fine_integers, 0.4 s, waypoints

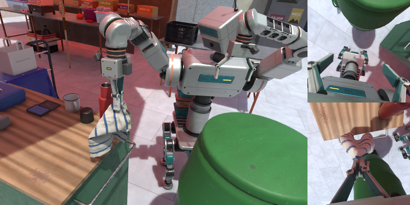R 658 -530 1121, 11 4 -99, -92 38 -9, 3. L 419 -19 1158, 0 0 -100, 0 -100 0, 144. Camera 1295 -451 1510, -86 7 -50, 3 100 9
65764,-53012,112077,-16908,25098,-405,316,41891,-1866,115833,-31406,-39,-59,14396

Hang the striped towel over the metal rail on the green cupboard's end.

66376,-51716,112177,-16632,25641,-267,500,41873,-1882,115844,-31411,-39,-47,14400
